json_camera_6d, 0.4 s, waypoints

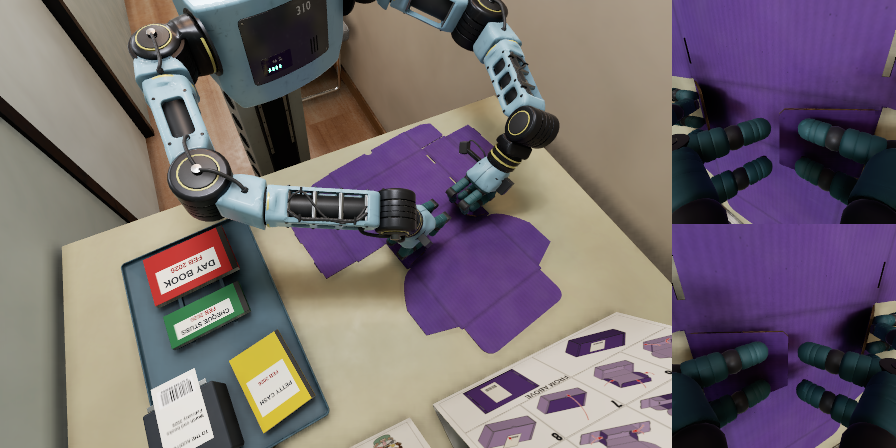R 188 20 750, 42 17 89, 71 -67 -21, 21, tips 19 -19 110, 19 18 109, -19 18 109, -19 -20 110. L 279 -35 776, -38 65 66, 74 -21 63, 19, tips 19 18 109, 19 -17 109, -19 -17 109, -19 17 108. Base. Camera 706, -3 -47 -88
{"right": {"position": [0.188, 0.020, 0.750], "rotation": [-0.561, -0.722, 0.405, 0.714, -0.670, -0.205], "gripper": 0.021, "thumb": [0.019, -0.019, 0.110], "index": [0.019, 0.018, 0.109], "middle": [-0.019, 0.018, 0.109], "ring": [-0.019, -0.020, 0.110]}, "left": {"position": [0.279, -0.035, 0.776], "rotation": [-0.553, -0.729, 0.402, 0.743, -0.214, 0.634], "gripper": 0.019, "thumb": [0.019, 0.018, 0.109], "index": [0.019, -0.017, 0.109], "middle": [-0.019, -0.017, 0.109], "ring": [-0.019, 0.017, 0.108]}, "base": [0.000, 0.000, 0.000]}

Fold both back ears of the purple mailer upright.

{"right": {"position": [0.191, 0.027, 0.767], "rotation": [-0.560, -0.720, 0.410, 0.705, -0.674, -0.221], "gripper": 0.021, "thumb": [0.019, -0.020, 0.111], "index": [0.019, 0.018, 0.109], "middle": [-0.019, 0.018, 0.109], "ring": [-0.019, -0.021, 0.111]}, "left": {"position": [0.275, -0.025, 0.791], "rotation": [-0.553, -0.727, 0.406, 0.739, -0.204, 0.642], "gripper": 0.019, "thumb": [0.019, 0.018, 0.108], "index": [0.019, -0.017, 0.109], "middle": [-0.019, -0.018, 0.110], "ring": [-0.019, 0.020, 0.110]}, "base": [0.000, 0.000, 0.000]}
